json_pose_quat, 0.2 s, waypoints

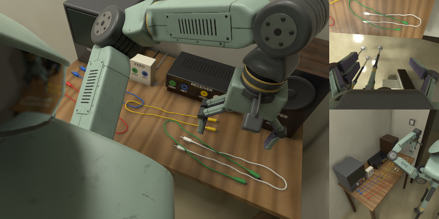R 428 -253 1069, 0 0 -100, 0 -100 0, 120. Base. Camera 119 -189 1447, 64 18 -75, 34 -94 6
{"arm": {"position": [0.428, -0.253, 1.069], "rotation": [0.000, -1.000, 0.000, 0.000], "gripper": 0.120}, "base": [0.000, 0.000, 0.000]}

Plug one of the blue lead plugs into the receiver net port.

{"base": [-0.007, 0.063, 0.001]}
